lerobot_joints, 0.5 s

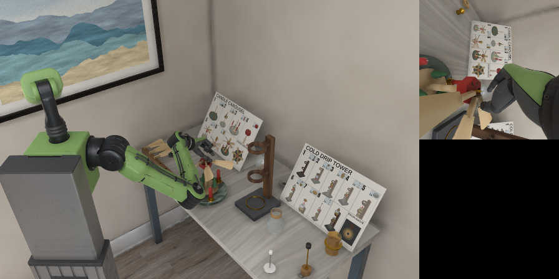R joints 1 48 117 -86 6, 457 -482 960, -8 -69 -72, 99 -14 2, 17, tips 17 23 125, 15 67 126, 6 43 72, -10 41 65. Torso joints 717. Base. Camera -1039 -594 2052, 83 6 -55, 5 -100 -4
{"j1.pos": 1.2, "j2.pos": 47.9, "j3.pos": 117.5, "j4.pos": -86.4, "j5.pos": 6.5, "grip.pos": 18, "thumb_x.pos": 16.6, "thumb_y.pos": 23.0, "thumb_z.pos": 124.7, "index_x.pos": 15.1, "index_y.pos": 66.9, "index_z.pos": 125.6, "middle_x.pos": 6.4, "middle_y.pos": 43.4, "middle_z.pos": 71.9, "ring_x.pos": -9.9, "ring_y.pos": 40.6, "ring_z.pos": 65.4, "t1.pos": 717.4, "forward.pos": 0.0, "left.pos": 0.0, "turn_left.pos": 0.0}

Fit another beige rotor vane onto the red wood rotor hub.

{"j1.pos": 9.2, "j2.pos": 44.2, "j3.pos": 105.6, "j4.pos": -80.3, "j5.pos": -1.3, "grip.pos": 13, "thumb_x.pos": 15.5, "thumb_y.pos": 26.5, "thumb_z.pos": 124.5, "index_x.pos": 15.0, "index_y.pos": 66.4, "index_z.pos": 125.6, "middle_x.pos": 6.5, "middle_y.pos": 43.5, "middle_z.pos": 73.3, "ring_x.pos": -9.9, "ring_y.pos": 40.8, "ring_z.pos": 64.9, "t1.pos": 717.4, "forward.pos": 0.0, "left.pos": 0.0, "turn_left.pos": 0.0}
